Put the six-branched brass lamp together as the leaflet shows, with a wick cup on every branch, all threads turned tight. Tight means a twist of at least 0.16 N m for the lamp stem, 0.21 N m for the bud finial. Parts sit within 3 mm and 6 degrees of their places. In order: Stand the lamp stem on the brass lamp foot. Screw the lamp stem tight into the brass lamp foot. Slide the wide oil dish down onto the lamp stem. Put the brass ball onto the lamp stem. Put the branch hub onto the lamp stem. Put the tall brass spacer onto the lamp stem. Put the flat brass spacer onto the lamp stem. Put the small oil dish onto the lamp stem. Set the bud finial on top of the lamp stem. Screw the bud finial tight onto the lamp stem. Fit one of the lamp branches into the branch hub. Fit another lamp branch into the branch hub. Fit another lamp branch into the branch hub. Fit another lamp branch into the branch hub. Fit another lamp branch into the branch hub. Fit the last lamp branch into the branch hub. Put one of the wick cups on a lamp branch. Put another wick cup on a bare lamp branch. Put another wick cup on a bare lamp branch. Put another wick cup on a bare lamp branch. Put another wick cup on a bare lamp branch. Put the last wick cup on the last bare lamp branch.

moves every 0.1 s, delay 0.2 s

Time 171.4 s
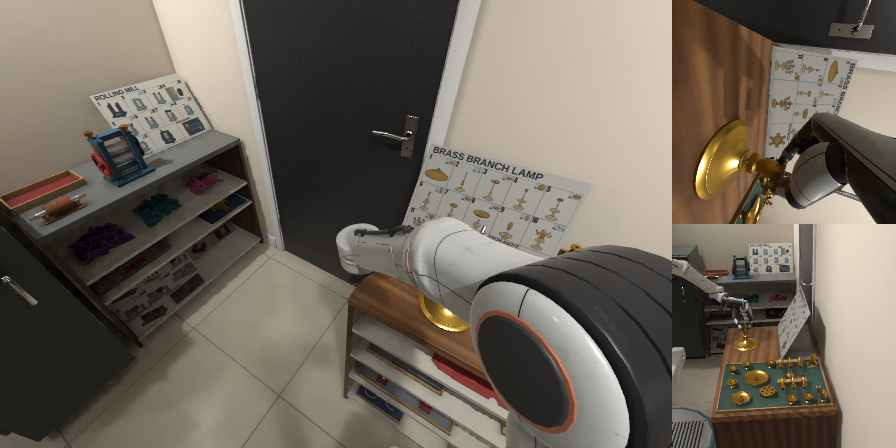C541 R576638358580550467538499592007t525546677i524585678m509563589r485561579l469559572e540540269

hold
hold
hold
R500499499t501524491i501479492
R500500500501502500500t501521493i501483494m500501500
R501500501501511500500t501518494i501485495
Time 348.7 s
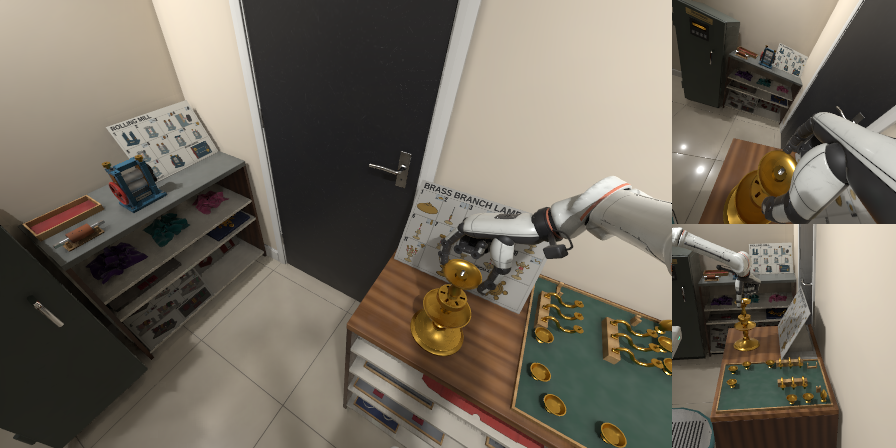C541 R576632358485599492437496577057t522513677i521617678m509565589r486561579l469560572e565535255

Rt499499500i500505500m500499508r500497508l501497507
R500498499t499498500i500503500m500500509r500498506l501499504
R500493499t500496500i500504500m500499508l501498507
R500487499m500499507r500500503l501499506
R500484499
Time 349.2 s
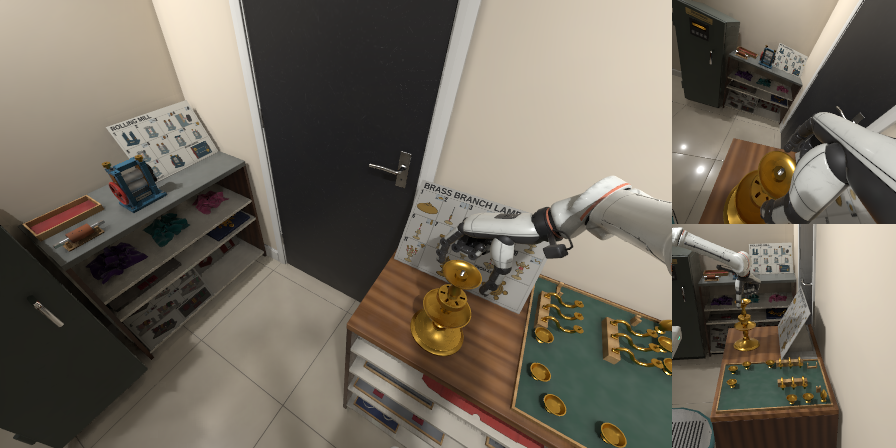C541 R576631358485599492437496577065t521508677i521625678m509563598r486558586l469557578e565535255

R500485499r500500503
R500491499t500499500m500500501r500500503l500500501
Rr500500503
hold
Rr500499502
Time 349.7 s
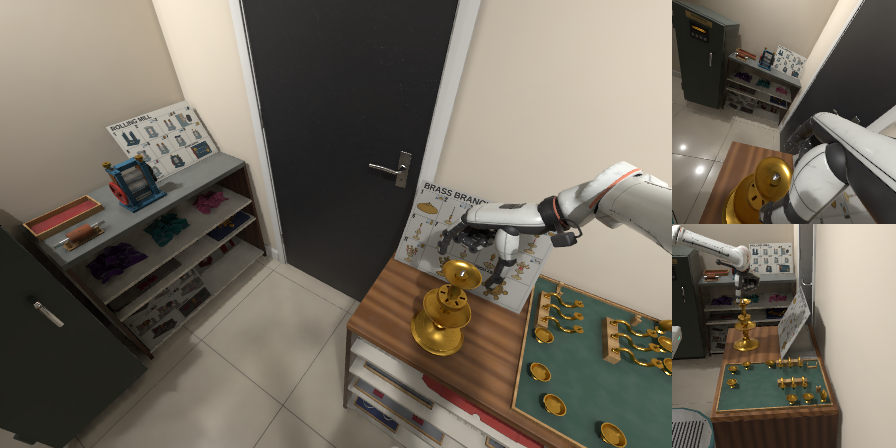C541 R576625358485599492437496577070t521504677i521628678m509562605r486558591l470556584e564535253

Ri501501500
Rt500497500i502505500m499500509
Rt500491501i506511501m498507535
Rt500485499i508512500m498541562
Rt500485498i509512499m501576558
Ri503504500m502569532
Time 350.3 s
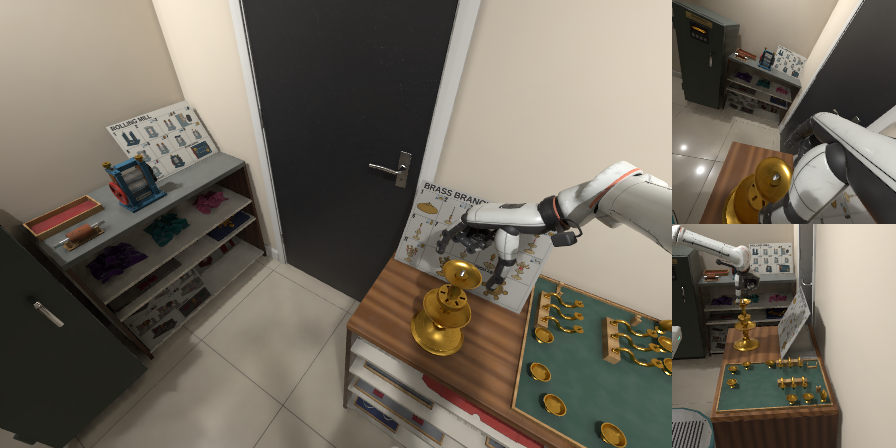C541 R576625358485599492437496577078t521499677i524635678m507562620r486557594l469556584e564535254

Ri503505499m501545507
Rm501519500
hold
R503499499t500503501i501495501m500494500
R510499502500502500500t500509502i501489501m500488500
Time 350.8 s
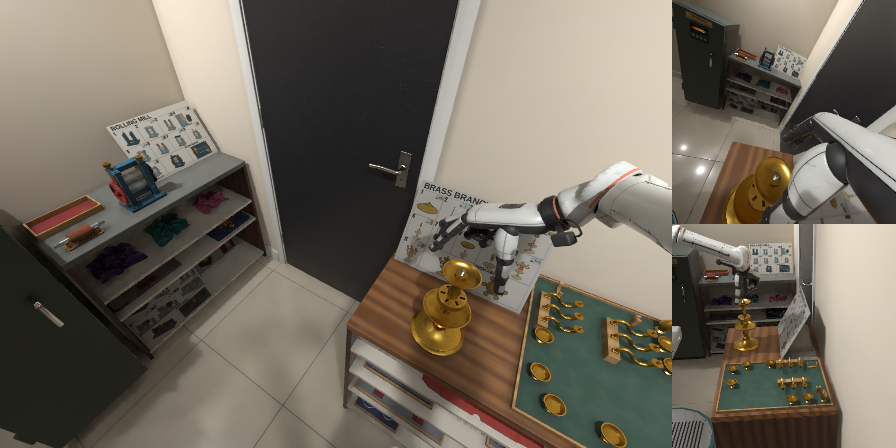C541 R576625358485599492437496577136t521484675i533648677m509646678r486557594l469556584e564535254

R520499505500504500500t500511501i500487500m500489499
R531501506500507500500t500512500i500490499m500489499
R539504504500509500500t500510500i500490500m500488500
R543506503500511499500t500511500i500487500m500487501
R545506502500513499500t500512500i500487500m500488500
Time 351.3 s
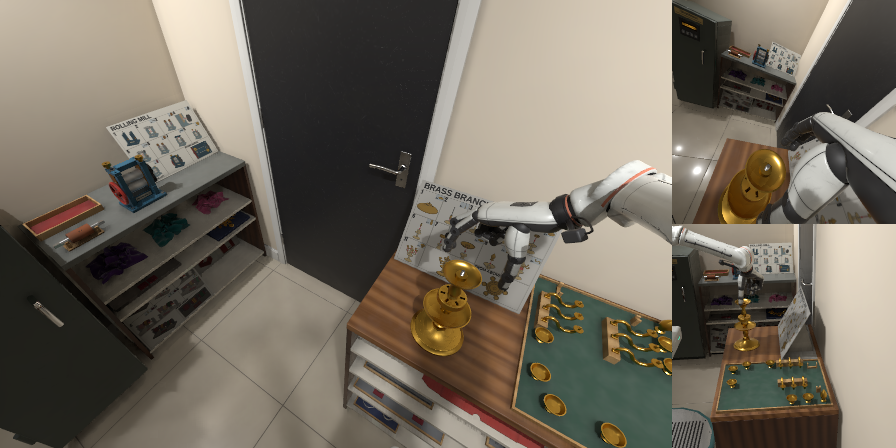C541 R585625360484598493441496581116t521497677i533633678m509635677r486557594l469556584e567536256

R548508500500515499500t500510500i500488500m500488500
R549509500500516499500t500510500i500488500m500488500
R547509499500516499500t500510500i500488500m500488500
R545509499500517499500t500509500i500488500m500488500
R545509498500517498500t500510500i500488500m500488500
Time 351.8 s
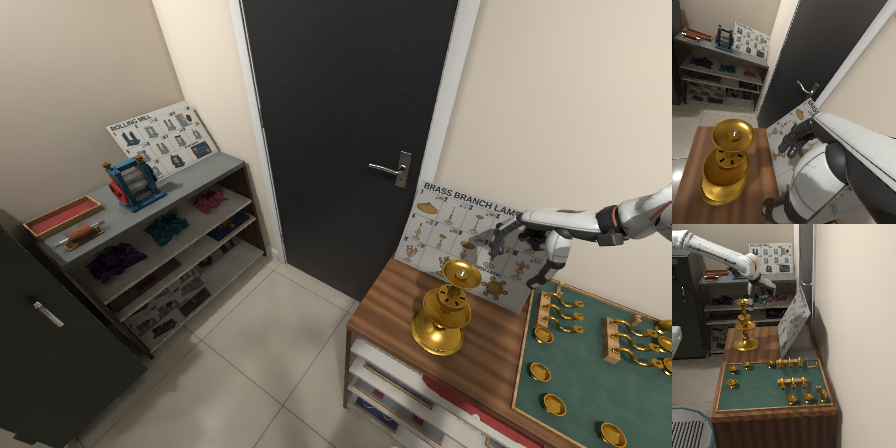C541 R610630362482598496464497593079t521514677i534613678m509614678r486557594l469556584e575539259

R544509498500517498500t500510500i500490500m500489500
R542509498500518498500t500510500i500495500m500495500
R539509498500518498500t500511500i500497500m500497500
R538509497500517498500t500502500i500498500m500498500r500500499
R539509497500517499500t500501500i500499500m500499500r499500500
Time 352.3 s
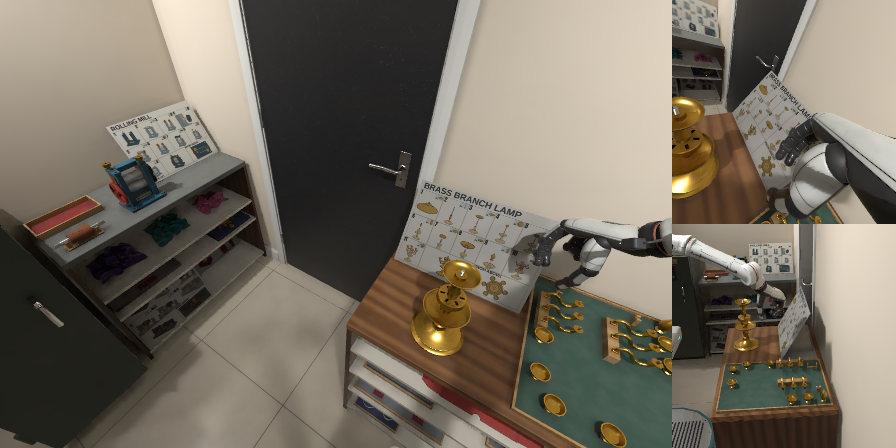C541 R634635362482598500495499600046t521529677i534596678m509597678r486557594l469556584e582542261

R538509498500517499500t500501500
R537509498499517498500t501507499i500498499m500498499r500500499
R537510498499517498500t500504500i500501500m500500499r501500500
R538510498500518498500t500502500i500501500m500501500
R537510498500518499500m500501501r500500501
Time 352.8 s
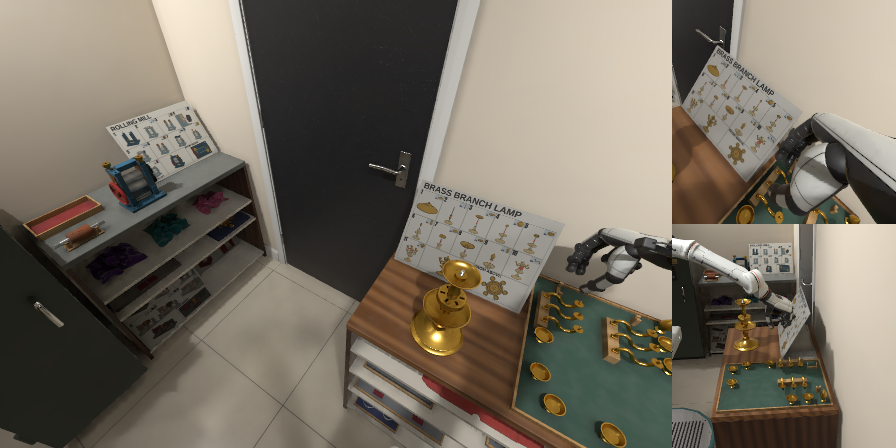C541 R655641361482598504527501596037t521536677i533594678m509595678r486557593l469556584e588545262

R536510497500517499500
R537511497500517498500
R538512498500517498500
R539511498500518499500
R539512498500518499500
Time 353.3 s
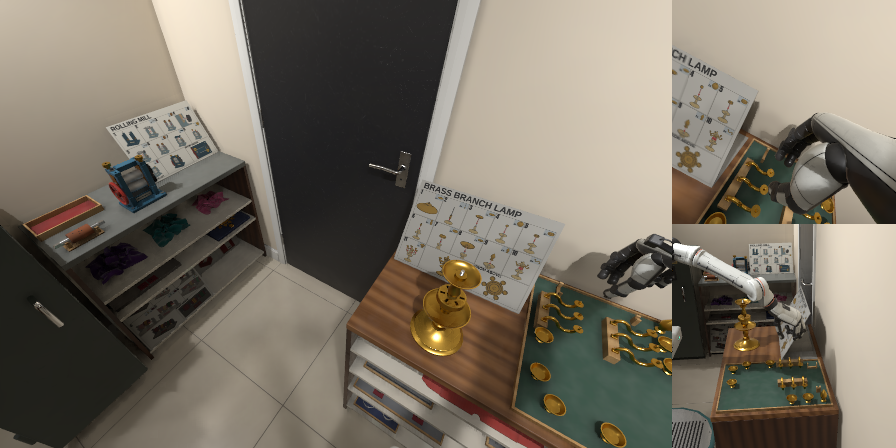C541 R676647360484598509557502582036t521538677i533595678m509595678r486557594l469556584e595550265

R539513498500517498500
R540514498499517498500
R542515498499517499500
R542516498500517499500
R543518498500517498500
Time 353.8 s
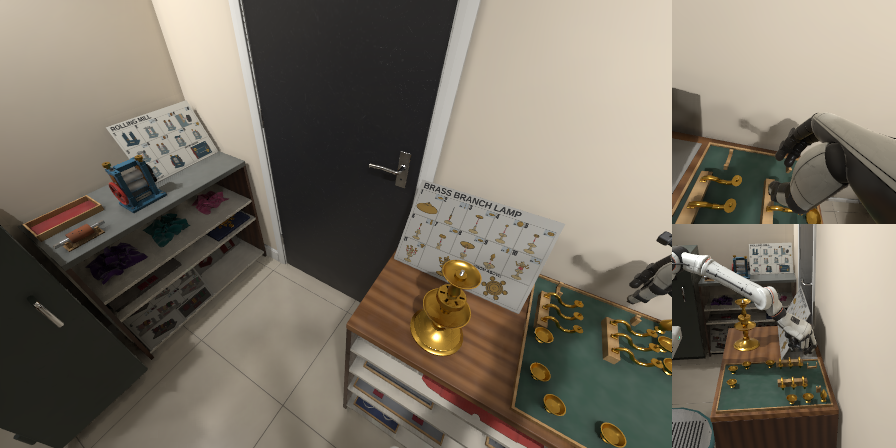C541 R699655360487598512580503559036t521538677i533595678m509595678r486557594l469556584e604560270

R543519498500516498500
R542520498500515498500
R539520498500513498500
R534519499500511499500
R529518500500509499500
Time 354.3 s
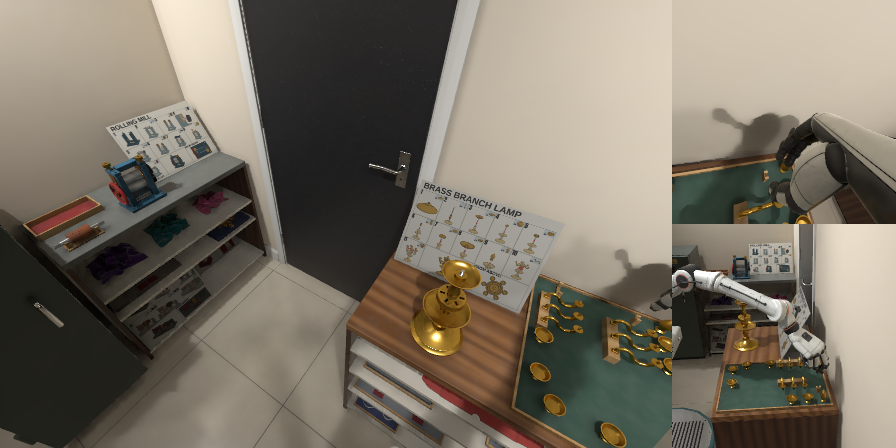C541 R723665359490598515594504533036t521538677i533595678m509595678r486557594l469556584e616579276

R521515500500506498500
R515512500500504498500
R510507500500503498500
R505505500500502499500
R502502500
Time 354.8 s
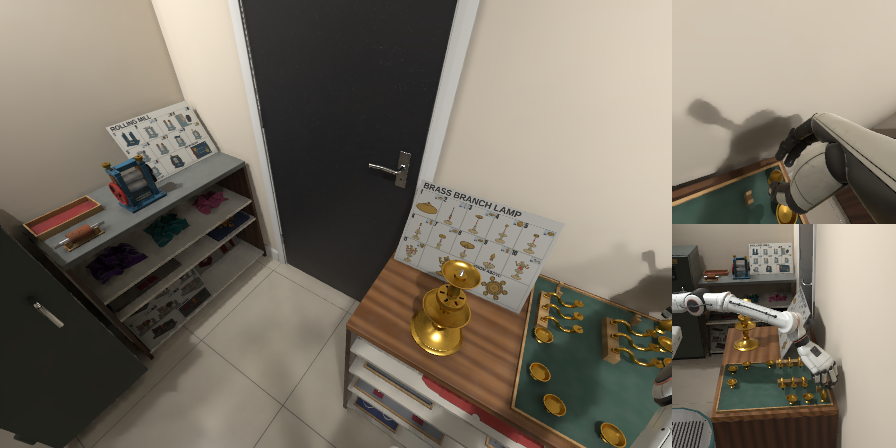C541 R737675358493598516598504518036t521538677i533595678m509595678r486557594l469556584e624603279

hold
hold
hold
hold
hold
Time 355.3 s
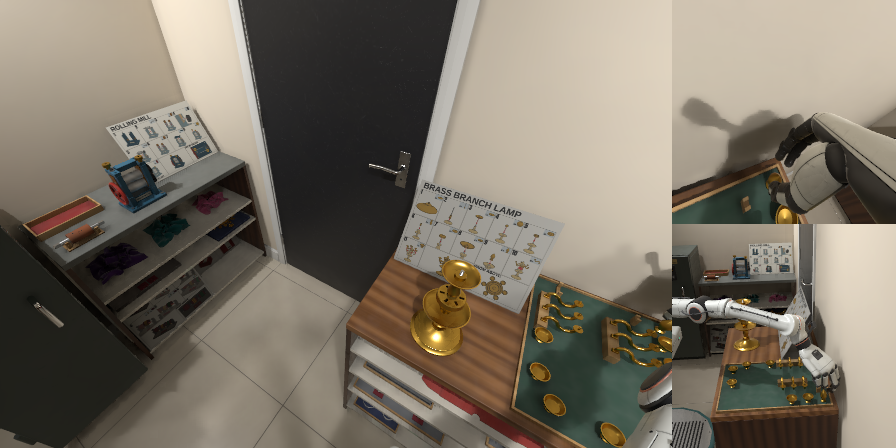C541 R739676358493598517599504517036t521538677i533595678m509595678r486557594l469556584e625610280

hold
R497498500
hold
hold
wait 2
R498506497
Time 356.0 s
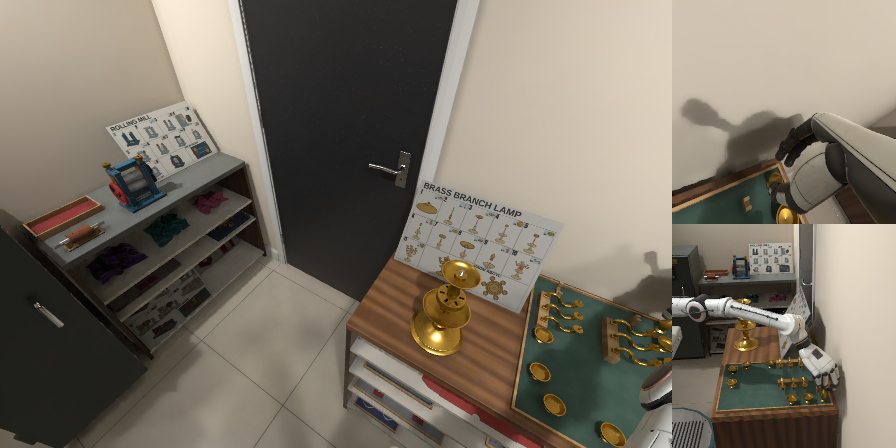C541 R739676358494598517599504517036t521538677i533595678m509595678r486557594l469556584e625608280

R498513495
R499517495
R499517497
R498516498500501500500
R498512499t500503500i500498500m500497500
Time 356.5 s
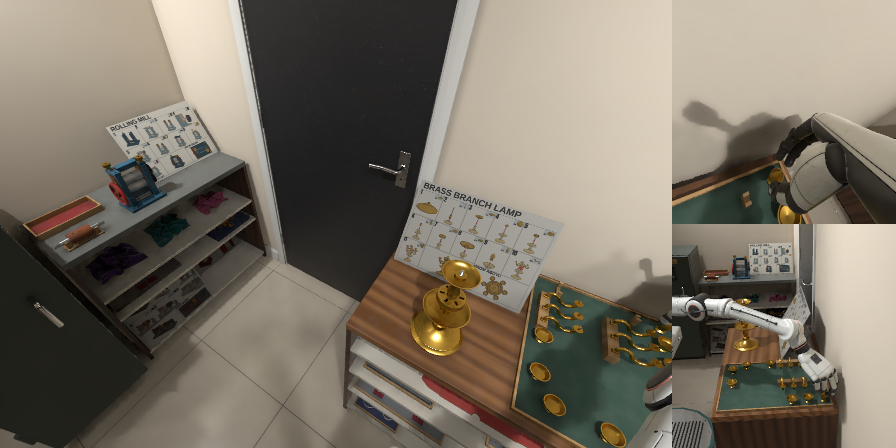C541 R739682357493598516599504517036t521538677i533595678m509595678r486557594l469556584e625607279

R499506500t500506500i500496500m500495500
R499502500i500496500m500495500
Rt500505500i500496500m500495500
Rt500505500i500496500m500494500
Ri500496500m500499500
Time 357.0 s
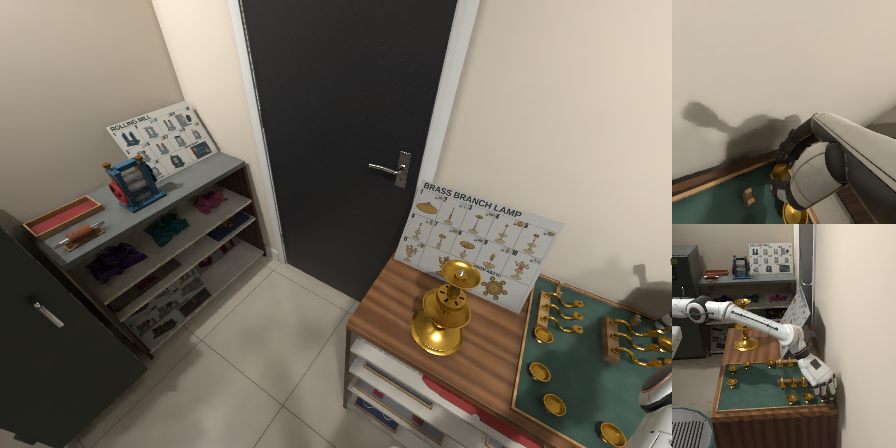C541 R739688357493598516599504516026t522543677i533591678m509590678r486557594l469556584e625609280

R499500499t500500499i500495500
Rt500504499i500499500m500496499r500500499
Rt500509498i499498499m500493498r500501497l501500498
Rt500511498i499498499r500500496l501501496
Ri499496499r500500496
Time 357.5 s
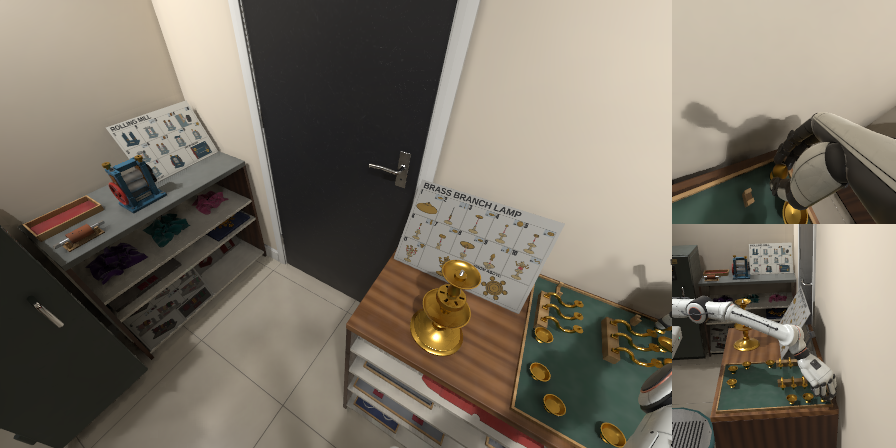C541 R739688357494598516599504516022t522545677i534588678m509588679r486557593l469556584e625610280

Rr500500496l501501496
Rm500493497r500500496l501501497
R498498500t501511497r500501496l501501497
R497492500500499500500r500501496l500501497
R495484500500498499500r499501496l500501497
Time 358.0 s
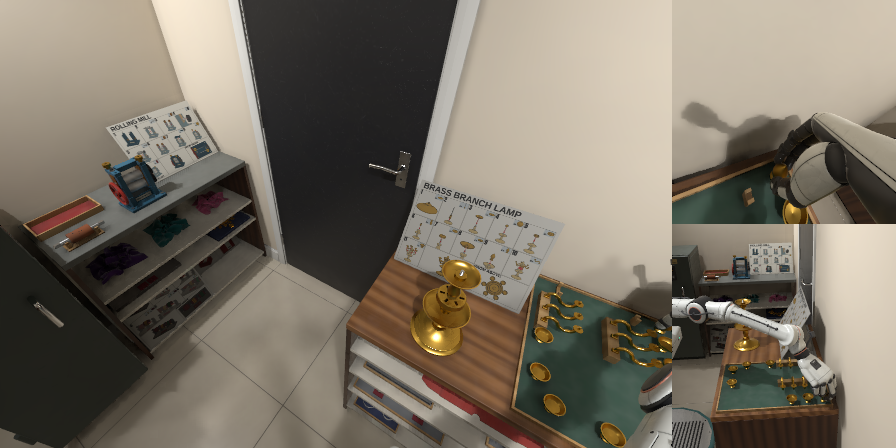C541 R739688357494598516599504516021t522546677i533588678m509588679r486557587l470557578e625610280

R488475500500495499500r499501496l500501497
R478472501500491500500t500513496i499495498m499492497r499501497l500501497
R467471502500486500500i499494498r500502497
R460471503500483500500
R456470504500480501500r500502499l500500499
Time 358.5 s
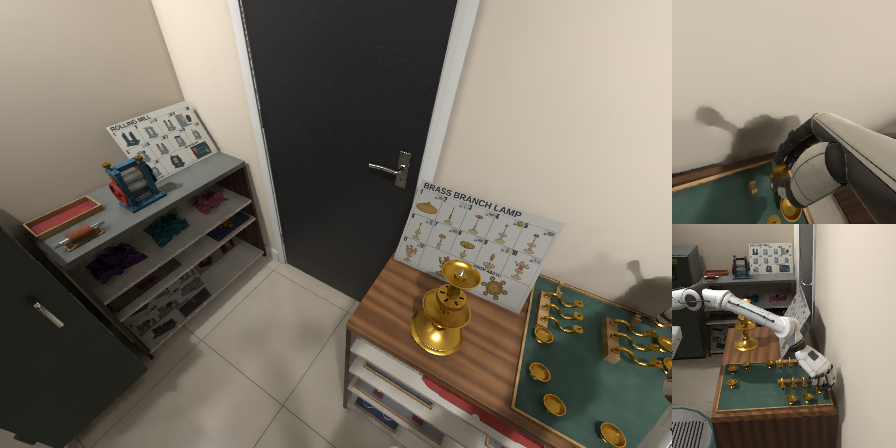C541 R732678357493599515596503526020t522546677i533588678m509588679r486558581l469559573e623595278

R454472504500477502500r499502499
R452473504500475502500
R452474504500474502500
R453475504500472502500
R451475505500470502500
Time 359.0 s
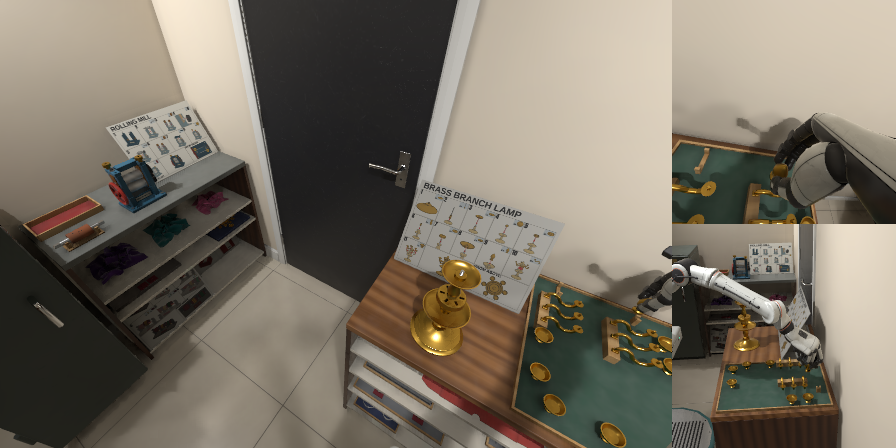C541 R707664359488599511578503563020t522546677i533588678m509588679r485561579l469559572e612570273

R451476505500469502500
R449476506501467503500
R450476506500467503500
R450477505500467503500
R449477505500466503500
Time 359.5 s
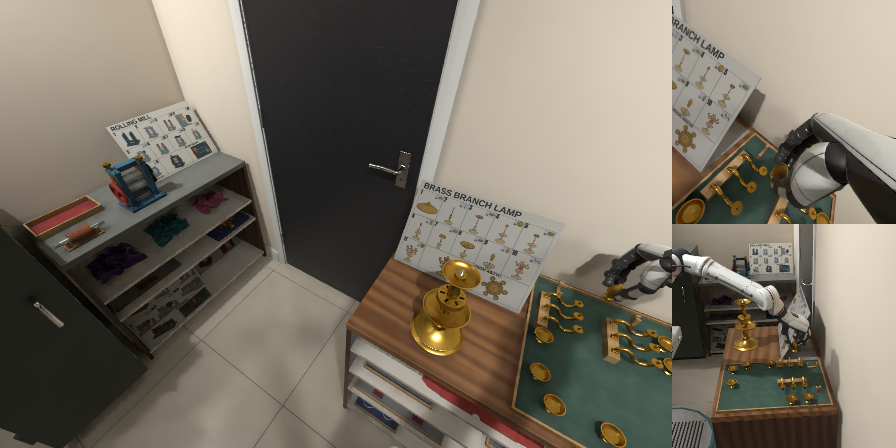C541 R681652362485599502531503595020t521546677i533588678m509588679r485561579l469559572e605560269

R449478505500466503500
R450478505499466502500
R449479505499466502500
R448479505499466503500
R448479504499466503500
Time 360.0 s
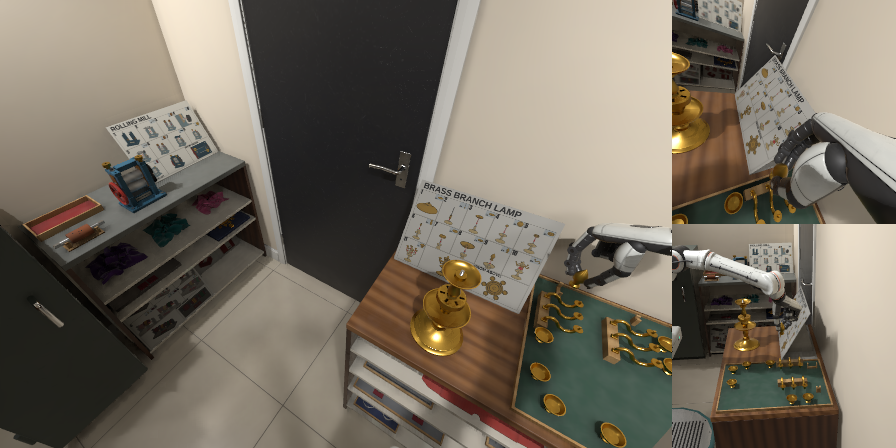C541 R654641364487599492468504595020t521546677i533588678m509588679r485561579l469559572e601558272

R447479504498467502500
R447480504498468502500
R447481504498469503500
R448482503498471502500
R446482503498471502500
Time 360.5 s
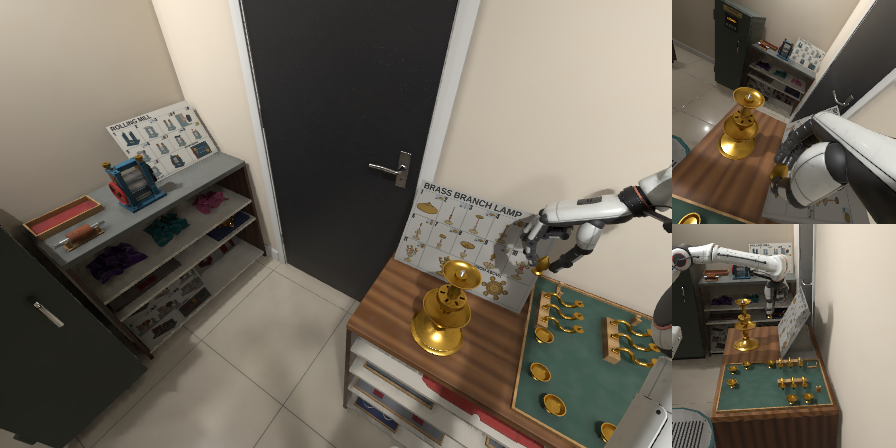C541 R626630365495599485419505558020t521546677i533588678m509588679r485561579l469559572e594559280

R447482502498473502500
R448483502498475502500
R448484501498477501500
R451487500498481501500
R455489499498484502500
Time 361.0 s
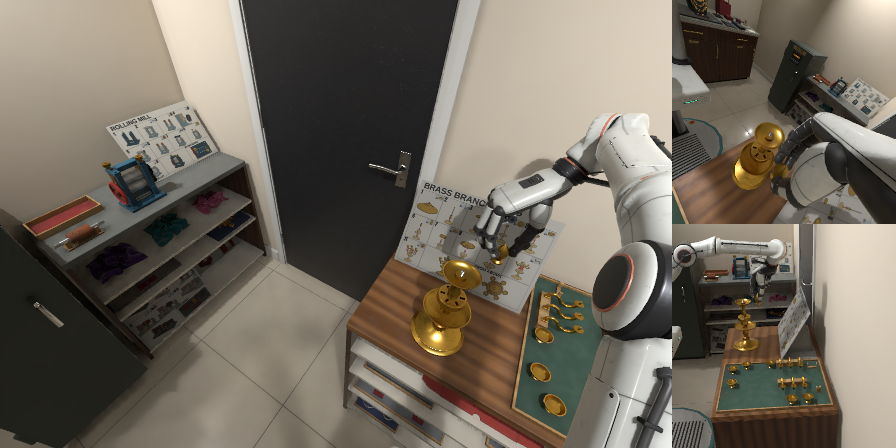C541 R598621367503599484401505510020t521546677i533588678m509588679r485561579l469559572e583558287

R462493498498487501500
R468496498499490501500
R477500496499493501500
R486503494499495501500
R493504495
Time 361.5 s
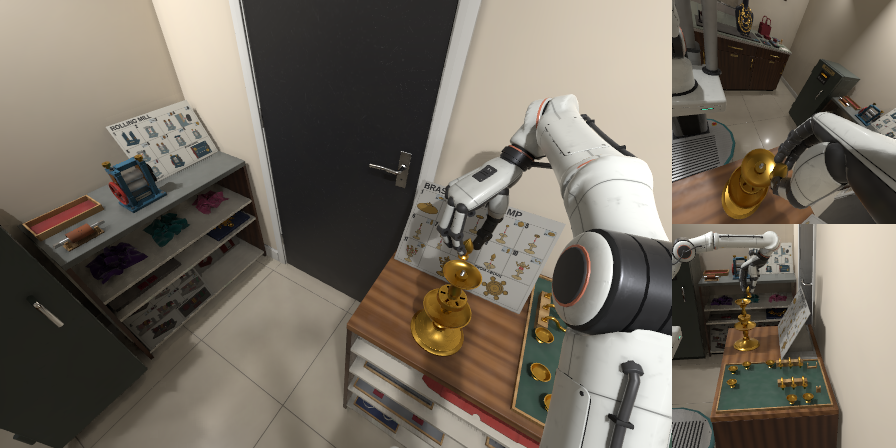C541 R577618366507598484401504484020t521546677i533588678m509588679r485561579l469559572e572556289

R497501498
hold
hold
hold
hold
hold
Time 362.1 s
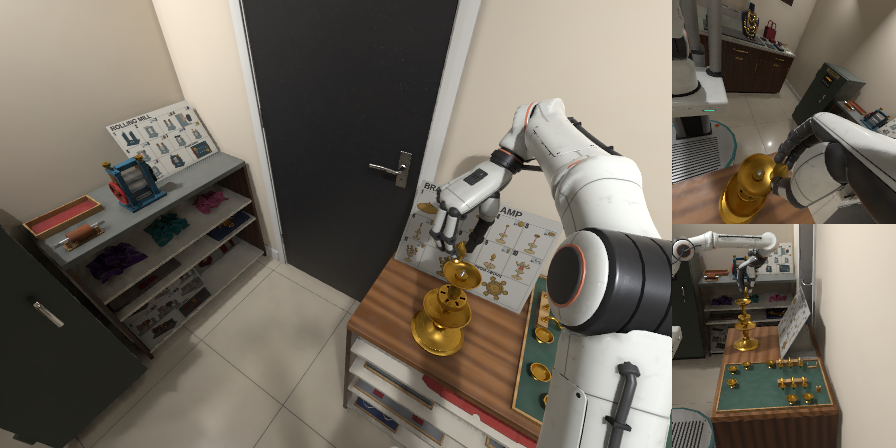C541 R574619365507598483402504481020t521546677i533588678m509588679r485561579l469559572e570555289

R502499498
R502499497
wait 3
R502496494
R503494488501499500500
R504495484502499501500
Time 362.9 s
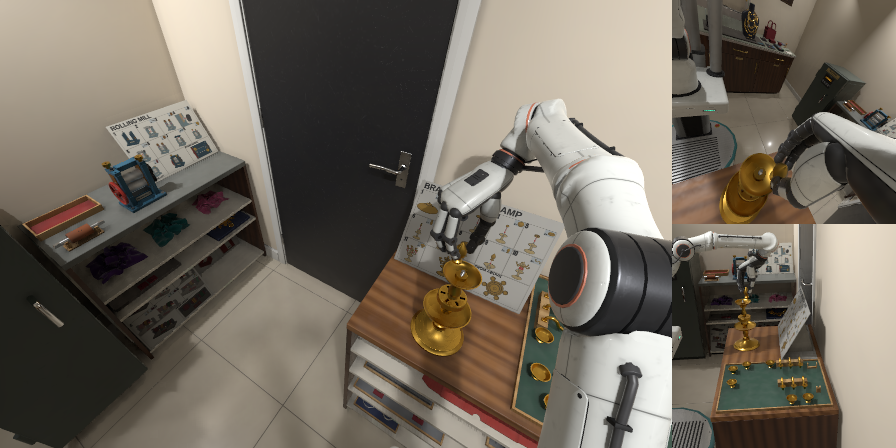C541 R575619365507598483402504481020t521546677i533588678m509588679r485561579l469559572e571555289

R504498484
R504499487501500501500
R503499490
R501499493
R501500497
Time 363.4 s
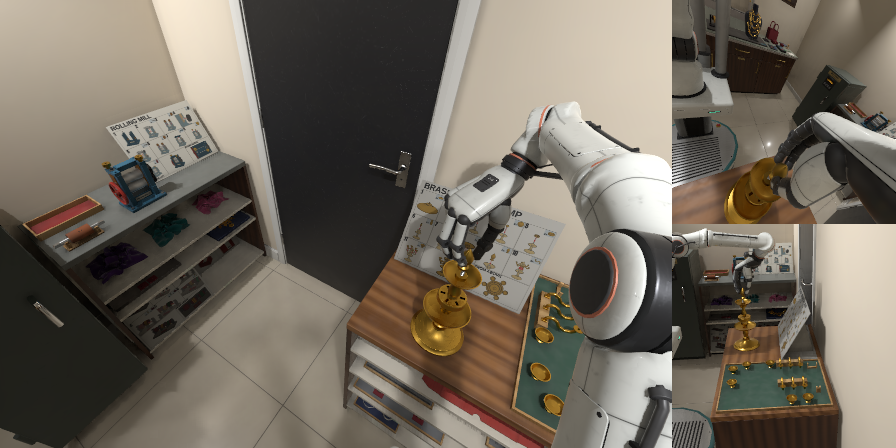C541 R577618359506599486402503480020t521546677i533588678m509588679r485561579l469559572e570550282

R501501498
R500502498
R500502498
R500502499
R500503499
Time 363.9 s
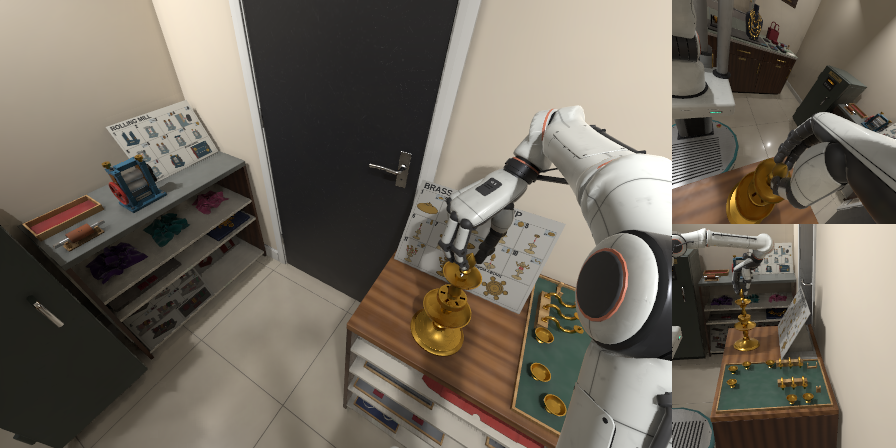C541 R577619357506599485402503480020t521546677i533588678m509588679r485561579l469559572e570549281

R500503499
R500503498
R500503498
hold
hold
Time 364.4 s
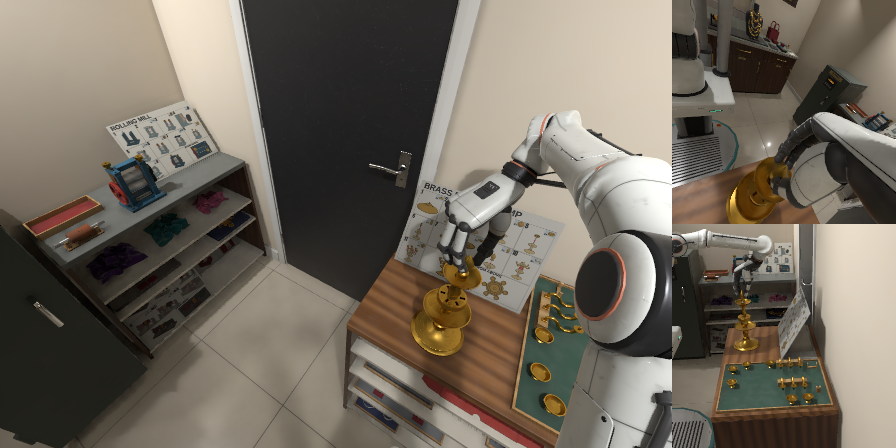C541 R577622357506599485402503480020t521546677i533588678m509588679r485561579l469559572e570549282

hold
R501499498
R501500498500502500500
R501500499500512500500
R501500499501523500500
R502500498501533501500
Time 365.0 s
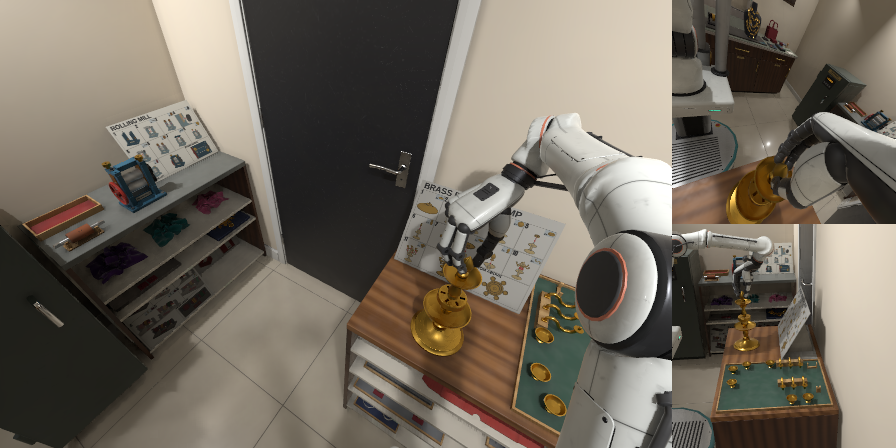C541 R577622357505599485401503483020t521546676i533588678m509588678r485561579l469559572e570549281

R502499498501539501500
R502499497501543500500
R502499497502544499500
R502499496502544499500
R501499496502543500500
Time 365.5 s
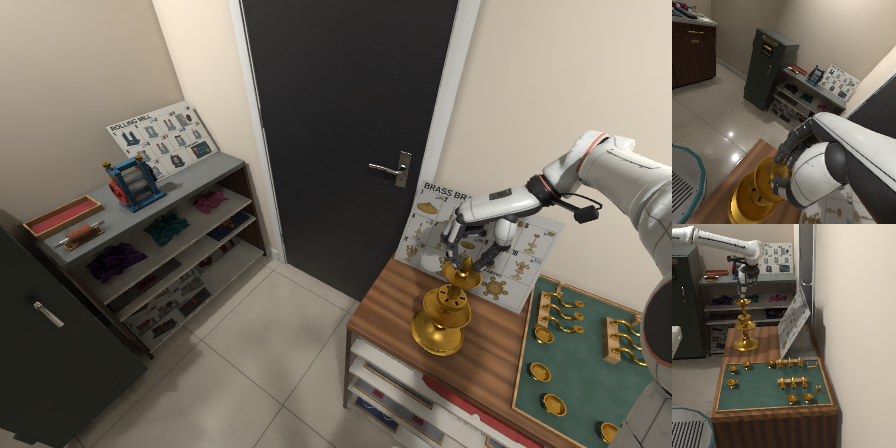C541 R577622357494598484413503549020t521546676i533588678m509588678r485561579l469559572e569541267

R501499496503542499500
R501499496502539498500
R500499497502535499500
R500499497502532499500
R500499498501528498500t502512497i499494498
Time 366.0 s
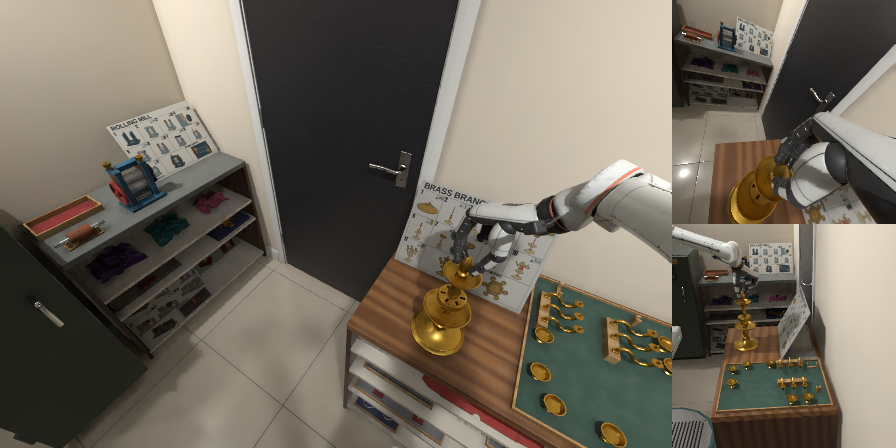C541 R577623357485599493472503596020t521546676i533588678m509588679r485561579l469559572e558532244

R499499498500526498500
R499499498501524499500
R500499498501521499500
R499498498500519499500
R499498499500519499500
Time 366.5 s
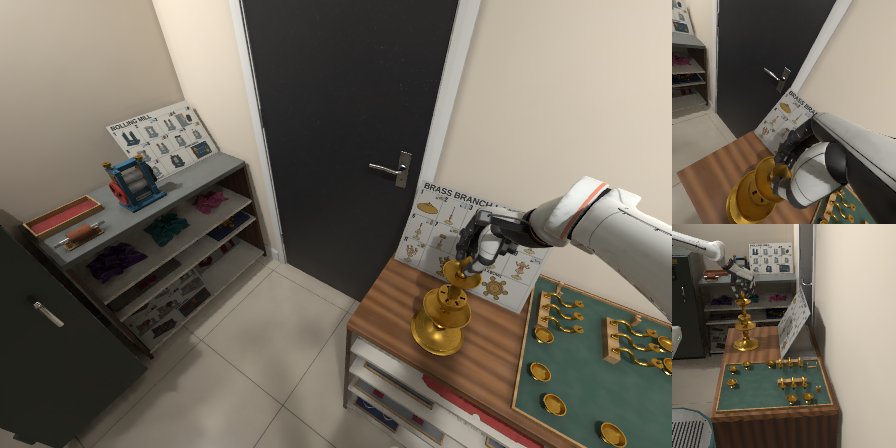C541 R576623357483599502522502598020t521546676i533588678m509588679r485561579l469559572e551531230

R500499499500518499500
R500499498500519499500
R499499499500519499500
R499499499500521499500
R499498499500523499500
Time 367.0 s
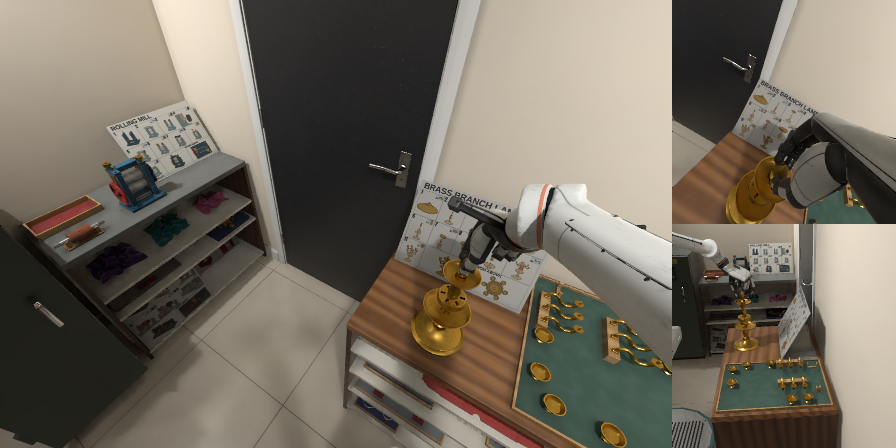C541 R577623357485599507555502583020t521546676i533588678m509588679r485561579l469559572e550532225

R499498499500526499500
R498499499500531499500
R498499499500536500500
R497499499499541500500
R497500499499544500500
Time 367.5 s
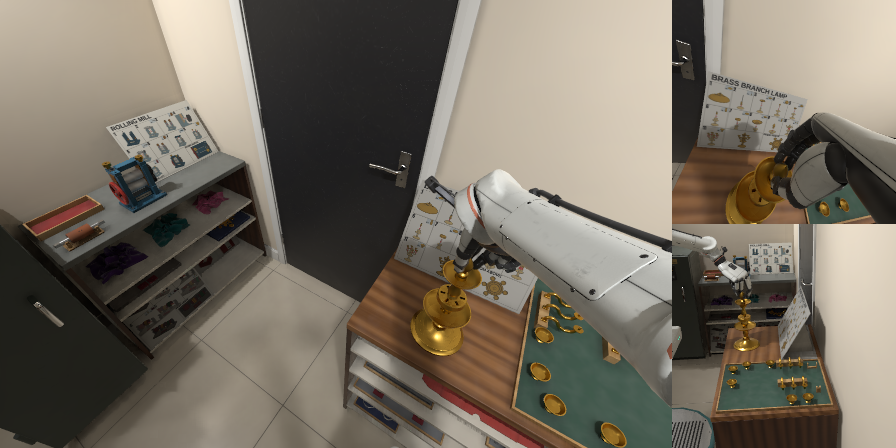C541 R576623357491599514589501545020t521546676i533588678m509588679r485561579l469559572e552531228

R497500500499545500500
R497500500498546501500
R498500501498546501500
R498500501499546501500
R499500501499546501500
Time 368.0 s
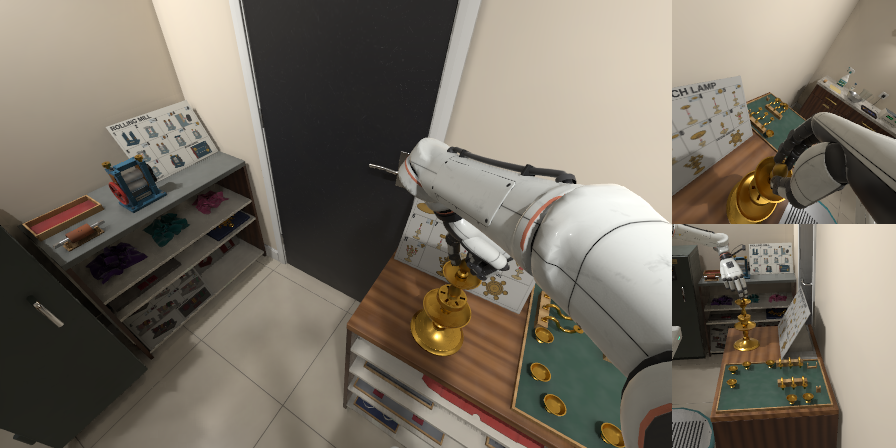C541 R576623357504599517593503463020t522547676i534588678m509588679r485561579l469559572e550533251

R500500501499545501500
R500500501499546501500
R501500501499547501500
R501499500500546501500
R502499500500546501500
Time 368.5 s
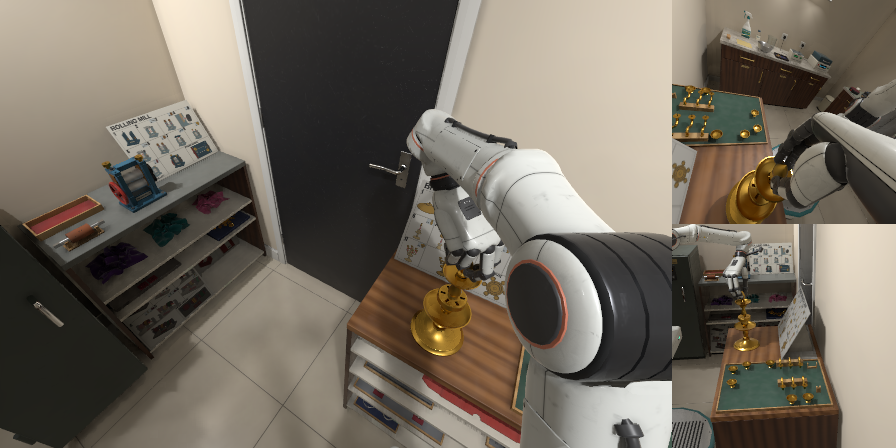C541 R576623357515599507530503405020t522546677i534588678m509588679r485561579l469559572e551545278

R502499499500545501500
R502499499501545501500
R502500499501538501500
R502500499501528501500t501510498i499495499m500494498
R501500498501516500500t501504499i500498499m500498499
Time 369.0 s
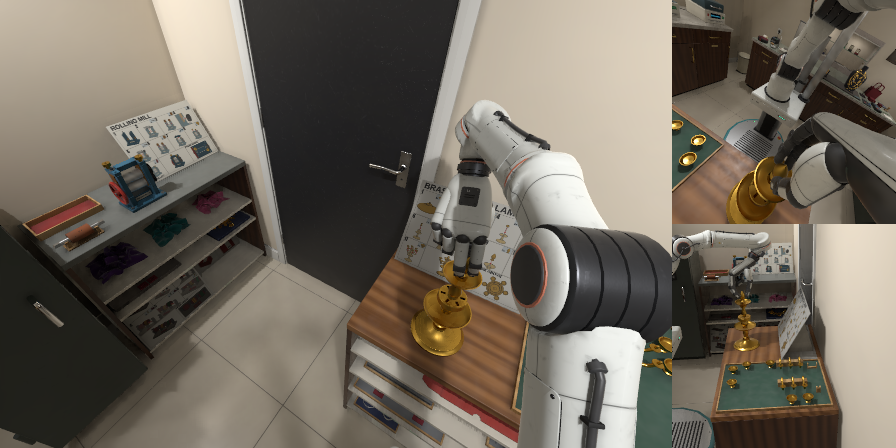C541 R577623357515599494448503415020t521546677i533587678m509588678r485561579l469559572e561554290

R501500498501507501500t500499500i500501500m500501500
R501500499501502501500i500502500
Rt501499500i500503500m500502500
Rt501498500i500503500m500502500
Rt501495500i500505500m500506500r500499501l500499501
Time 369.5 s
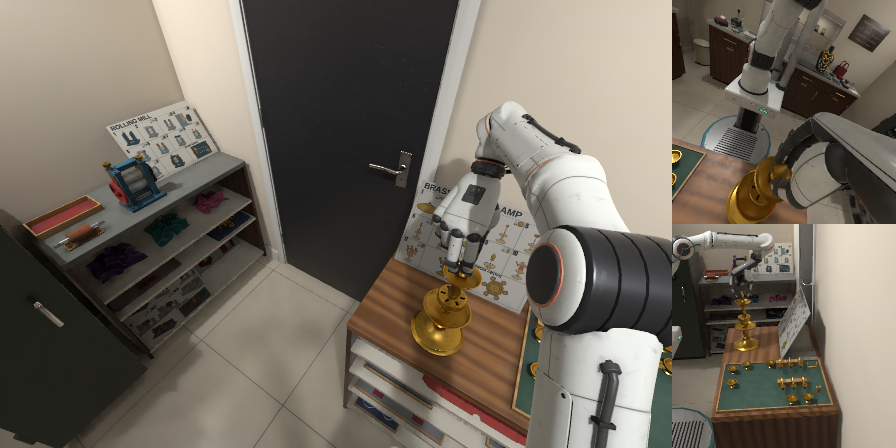C541 R577623357513599491431503428024t521544677i533589678m509589679r485561579l469559572e565555290

Rt500494500i500505501m500507500r500498506l501498505
R500499496504494501500m500504500r500498505l501498504
R500499494512484504500i500501500r500498509l501498507
R499499492516476506500r500500506
R500499494511468505500r500501505l500500504
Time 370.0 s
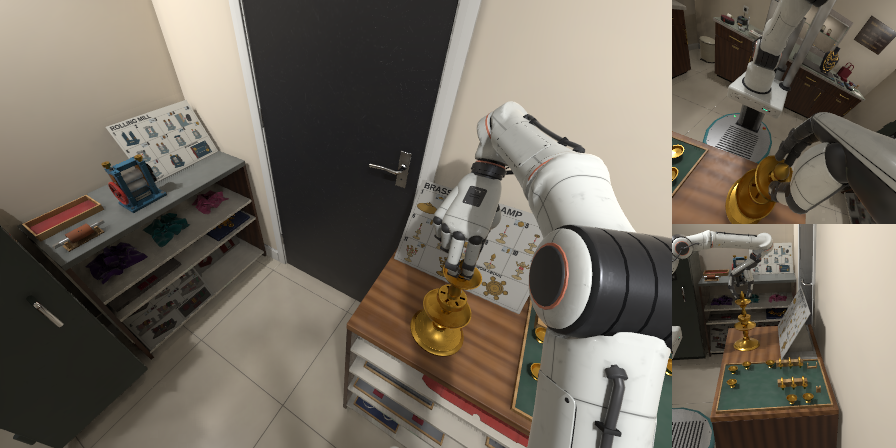C541 R577623357512599497436505423036t521538677i534595678m509596679r486559585l469557577e565553288

R501498497503461502500m500499499r500500503l501500502
R502499499500456500500l501500502
R502499499499455500500r500499502l501500502
R502499499499455499500r500499502l501500502
R501500499499456499500
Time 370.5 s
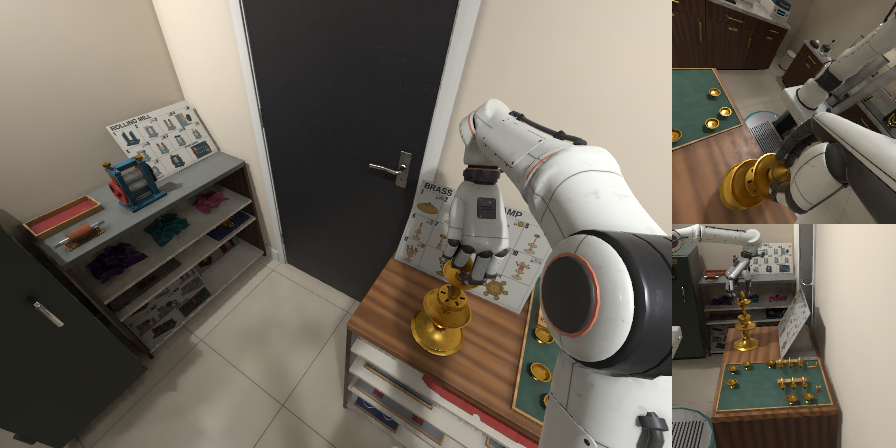C541 R577623357499599515500515401036t521537677i533595678m509595678r486558592l469556583e559545279

R501499499500456499500l500499501
R501498499500456499500
R501498499500456499500
R501498500500455499500l501500500
R501498500501456499500
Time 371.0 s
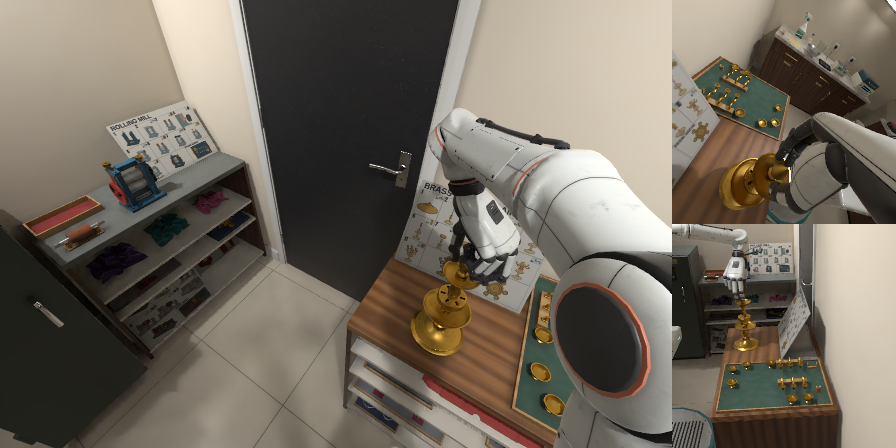C541 R576624357489599509575514435036t521537677i533595678m509595678r486557594l469555585e553539269

R501498500501457499500
R502498500501457499500
R502498500502455499500
R501497500502456500500
R501497500501457500500
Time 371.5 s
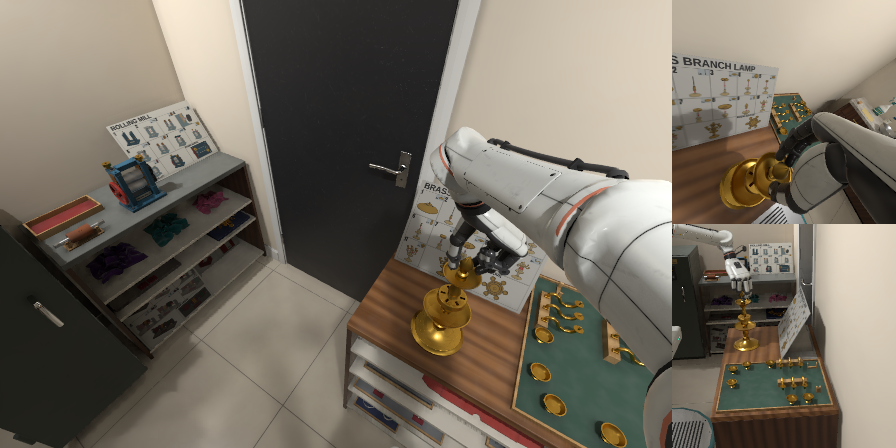C541 R577624357486599497598514513036t521537677i533595678m509595678r486557594l470555584e552533250

R501498500502460499500
R501498500502463500500
R501498500501467500500
R501499500501472500500
R501499500501474501500
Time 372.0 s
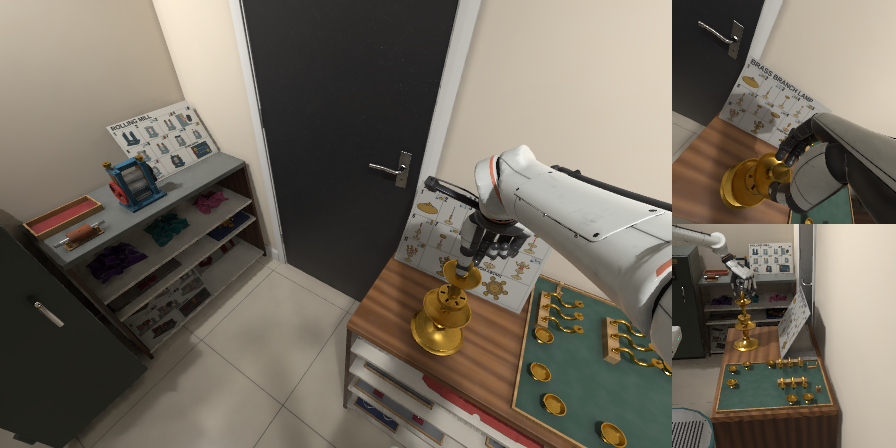C541 R577623357492599489560514579036t521537677i533595678m509595678r486557594l470555584e552531237

R501498499501475501500
R501499499501476501500
R500499499501476501500
R500500499500475501500
R500499499500475501500
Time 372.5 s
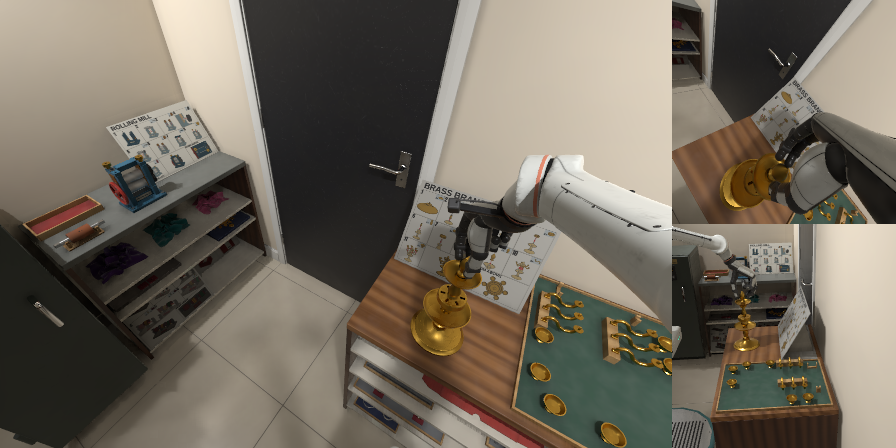C541 R577623358499599487516513598036t521537677i533595678m509595678r486557594l470555584e553531235

R500499499500474501500
R500500498500473501500
R500500499500471501500
R500500499499469501500
R500500499499467501500
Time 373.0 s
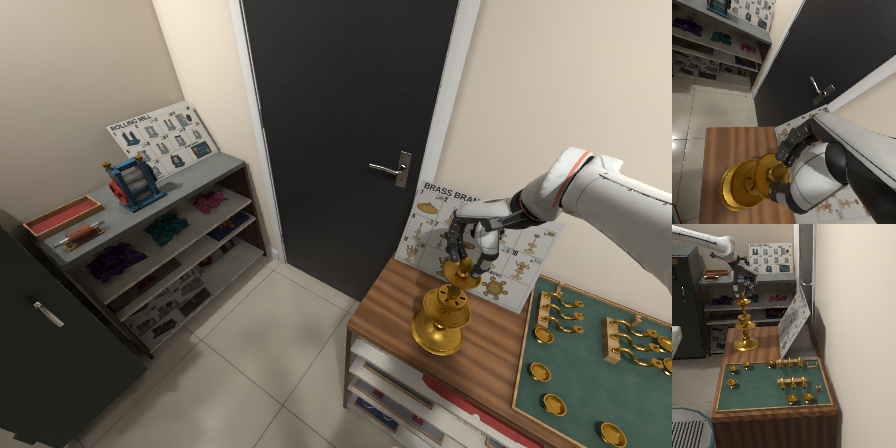C541 R576623357506599488467513593036t521537677i533595678m509595678r486557594l470555584e555532240

R500500498499467501500t500504499i500498500m500498500
R500500497498468501500t500506499i500496500m500496500
R501500498498473501500t500505500i500496500m500496500
R501500499498485501500t500503500i500496500m500496500
Rt500498500i500496500m500496500
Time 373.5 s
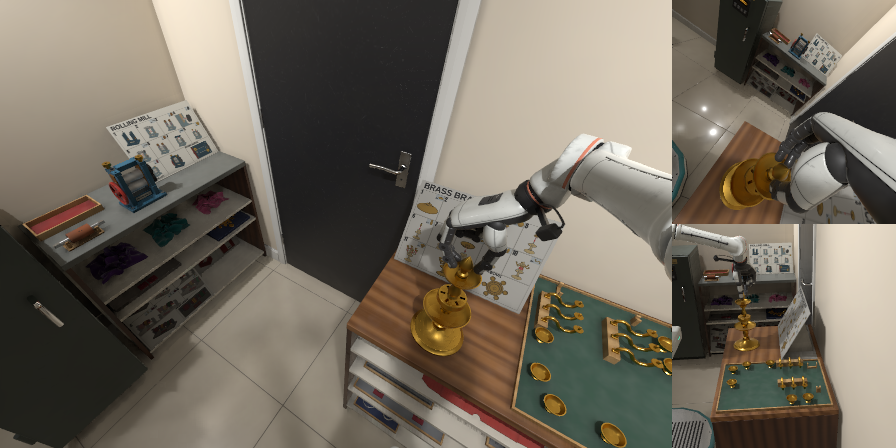C541 R576623357512599493419514558029t521542676i534592678m509592678r486557594l470555584e560534252

R500499498499499501500i500496500m500496500
Rt500498500i500496500m500496500
Ri500495500m500499500
Rt500503500i500499500
Rt501508499i499498499m500497499r500500497l500501497
Rt501512497i499496498m500495498r500500496l501500496
